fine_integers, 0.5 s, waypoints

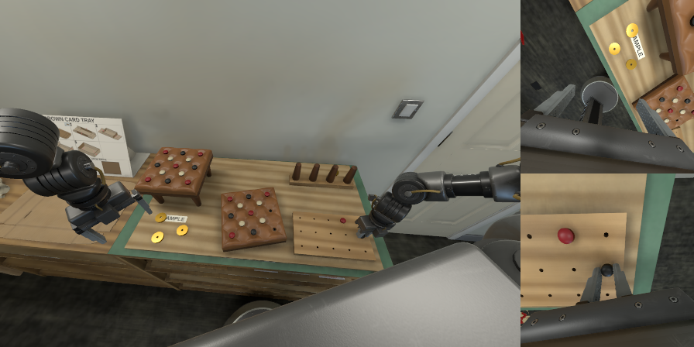R 294 -492 50, 0 0 -100, -15 -99 0, 22. L 440 271 284, 0 0 -100, 48 -88 0, 110. Base. Head -16 49. Camera 125 -22 744, 63 -18 -75, -27 -96 0
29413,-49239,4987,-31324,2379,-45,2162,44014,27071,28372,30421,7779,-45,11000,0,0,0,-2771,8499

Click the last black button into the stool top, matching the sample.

31743,-44703,8987,-31309,2198,42,0,44030,26999,28369,30419,7778,-46,11000,-25,0,-2,-2603,8483
